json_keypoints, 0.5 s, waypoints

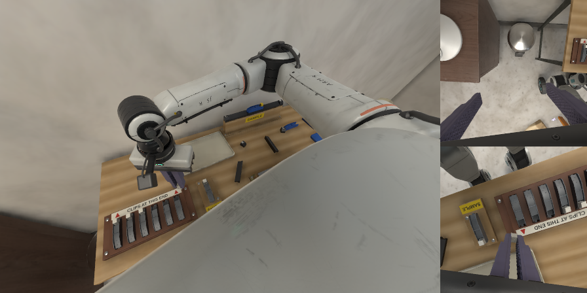R 359 -46 889, 0 -1 -100, 62 79 -1, 11. L 323 493 1125, 0 0 -100, 0 -100 0, 128. Base. Head -35 52. Camera 132 -43 1313, 50 -35 -79, -57 -82 0
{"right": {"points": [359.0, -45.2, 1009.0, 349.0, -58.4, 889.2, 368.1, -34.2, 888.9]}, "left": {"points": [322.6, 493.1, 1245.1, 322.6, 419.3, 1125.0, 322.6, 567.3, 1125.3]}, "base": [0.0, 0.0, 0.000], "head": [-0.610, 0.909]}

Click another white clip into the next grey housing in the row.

{"right": {"points": [367.8, 48.9, 983.8, 366.0, 38.4, 863.8, 370.2, 57.9, 863.7]}, "left": {"points": [322.5, 493.4, 1245.1, 322.5, 419.4, 1125.1, 322.5, 567.4, 1125.1]}, "base": [-0.1, 0.0, 0.000]}
